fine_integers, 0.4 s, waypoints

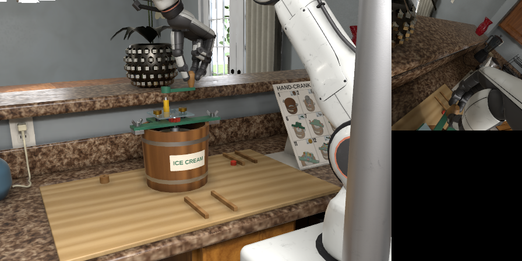R 725 15 320, 1 0 -100, 30 -95 0, 14, tips 21 49 176, 34 86 178, 9 83 178, -14 61 79, -31 60 72. Base. Camera -346 516 430, 88 -42 -24, -44 -90 -3
72525,1517,32022,31026,4789,151,1395,2127,4921,17621,3422,8556,17833,887,8336,17755,-1400,6118,7933,-3133,5955,7232,0,0,0

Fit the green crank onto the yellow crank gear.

72558,1556,31800,31013,4584,-72,9,2414,7186,16835,3157,7214,17400,799,7220,17254,-1416,6153,7900,-3025,5859,7291,-46,-6,-4
